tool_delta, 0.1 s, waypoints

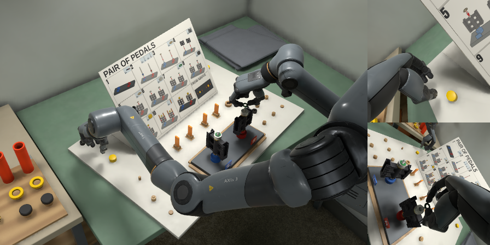R 195 876 961, 0 99 16, -99 -2 11, 4, tips 17 30 108, 25 58 109, 6 44 65, -13 41 59. L -267 975 873, 0 100 0, 64 0 -77, 26, tips 17 -25 124, 25 -68 125, 6 -67 124, -13 -40 67. Base. Camera 1045, 0 71 71, 100 0 0

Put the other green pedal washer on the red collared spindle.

R501499505500500501497t502505499i500496498m500500500r500499500 L501500498500500500501t500500500i500499499m500500500r500500500 B500500500
